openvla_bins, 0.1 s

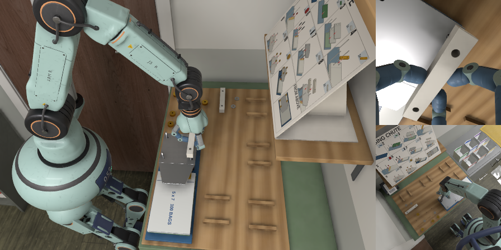R 20 54 1024, 7 64 76, 99 4 -12, 23, tips 0 -23 133, 15 10 132, -15 10 132. Base. Camera 932, -6 -65 -76

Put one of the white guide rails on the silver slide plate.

128 129 129 128 128 128 15 128 128 128 128 128 128 128 128 128 128 128 128
